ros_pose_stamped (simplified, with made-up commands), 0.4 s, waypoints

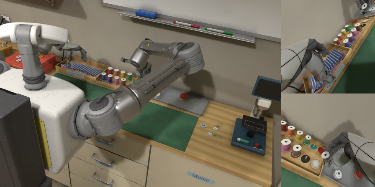R 706 -103 104, 13 10 -99, 99 -1 13, 21, tips 16 33 134, 25 70 136, 6 70 135, -11 64 131. L 656 288 118, 12 -6 -99, -88 46 -14, 77, tips 11 -4 134, 25 -97 135, 6 -98 135, -12 -98 131. Base. Camera -465 -562 851, 77 30 -56, 40 -91 7
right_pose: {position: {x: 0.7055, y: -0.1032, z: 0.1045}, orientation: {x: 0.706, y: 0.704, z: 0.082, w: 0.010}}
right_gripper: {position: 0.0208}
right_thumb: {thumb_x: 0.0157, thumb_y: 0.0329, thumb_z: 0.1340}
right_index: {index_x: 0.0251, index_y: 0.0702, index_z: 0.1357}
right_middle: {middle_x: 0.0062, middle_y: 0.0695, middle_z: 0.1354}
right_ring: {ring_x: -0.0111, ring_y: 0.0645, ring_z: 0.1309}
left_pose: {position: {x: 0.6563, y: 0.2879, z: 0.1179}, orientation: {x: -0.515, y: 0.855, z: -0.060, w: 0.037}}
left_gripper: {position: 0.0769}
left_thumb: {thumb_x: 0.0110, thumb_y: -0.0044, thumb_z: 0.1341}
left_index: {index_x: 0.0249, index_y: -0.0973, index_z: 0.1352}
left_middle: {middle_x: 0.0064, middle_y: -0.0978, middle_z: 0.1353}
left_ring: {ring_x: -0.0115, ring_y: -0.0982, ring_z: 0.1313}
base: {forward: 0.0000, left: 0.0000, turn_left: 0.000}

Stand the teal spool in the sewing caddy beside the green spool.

right_pose: {position: {x: 0.7710, y: -0.0813, z: 0.1065}, orientation: {x: 0.731, y: 0.618, z: 0.238, w: -0.163}}
right_gripper: {position: 0.0059}
right_thumb: {thumb_x: 0.0157, thumb_y: 0.0459, thumb_z: 0.1298}
right_index: {index_x: 0.0242, index_y: 0.0629, index_z: 0.1338}
right_middle: {middle_x: 0.0068, middle_y: 0.0653, middle_z: 0.1341}
right_ring: {ring_x: -0.0111, ring_y: 0.0644, ring_z: 0.1310}
left_pose: {position: {x: 0.6563, y: 0.2875, z: 0.1180}, orientation: {x: -0.515, y: 0.855, z: -0.060, w: 0.037}}
left_gripper: {position: 0.0768}
left_thumb: {thumb_x: 0.0109, thumb_y: -0.0050, thumb_z: 0.1333}
left_index: {index_x: 0.0248, index_y: -0.0969, index_z: 0.1351}
left_middle: {middle_x: 0.0064, middle_y: -0.0979, middle_z: 0.1353}
left_ring: {ring_x: -0.0115, ring_y: -0.0984, ring_z: 0.1313}
base: {forward: 0.0001, left: -0.0002, turn_left: 0.000}
